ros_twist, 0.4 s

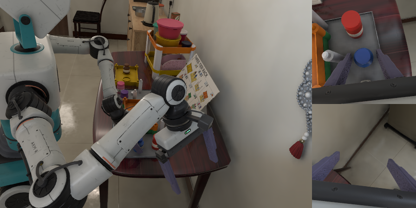R 427 -546 1110, 33 -26 -91, -94 -22 -27, 128. L 451 -141 815, 47 -17 -87, -34 -94 1, 66. Base. Camera 94 -864 1626, 41 71 -58, 90 -42 12

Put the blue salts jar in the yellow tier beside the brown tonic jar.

right_twist: {linear: {x: 0.000, y: 0.000, z: 0.000}, angular: {x: 0.00, y: 0.00, z: 0.00}}
right_gripper: {position: 0.128}
left_twist: {linear: {x: 0.000, y: 0.000, z: 0.000}, angular: {x: 0.00, y: 0.00, z: 0.00}}
left_gripper: {position: 0.035}
cmd_vel: {linear: {x: 0.000, y: 0.000}, angular: {z: 0.000}}
